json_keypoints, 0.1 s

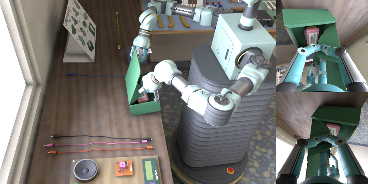R 517 -94 959, 29 45 -85, -80 60 4, 1, tips 0 -6 146, 8 -1 145, -7 9 146. L 515 107 957, 28 -45 -85, 81 58 -4, 2, tips 0 2 145, 4 -7 146, -15 -6 147. Base. Camera 720 1084 1892, -13 -71 -69, -99 15 3
{"right": {"points": [482.1, -147.8, 1060.4, 525.5, -100.6, 958.4, 508.4, -87.8, 959.3], "thumb": [0.0, -6.5, 145.9], "index": [7.9, -0.8, 145.1], "middle": [-7.0, 9.3, 145.9]}, "left": {"points": [480.9, 160.7, 1059.3, 523.4, 113.4, 956.9, 505.8, 100.7, 957.8], "thumb": [0.0, 2.2, 144.7], "index": [4.2, -7.2, 145.8], "middle": [-15.0, -5.5, 147.4]}, "base": [0.0, 0.0, 0.000]}

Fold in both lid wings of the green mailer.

{"right": {"points": [456.3, -145.1, 1031.6, 512.0, -98.5, 935.3, 492.5, -83.3, 934.5], "thumb": [0.0, 7.0, 137.5], "index": [-11.5, -7.0, 132.7], "middle": [6.9, -8.0, 133.8]}, "left": {"points": [454.9, 157.9, 1032.4, 509.6, 110.4, 935.9, 490.0, 95.7, 935.1], "thumb": [0.0, -9.2, 137.8], "index": [-11.3, 6.6, 133.6], "middle": [5.9, 3.7, 134.9]}}
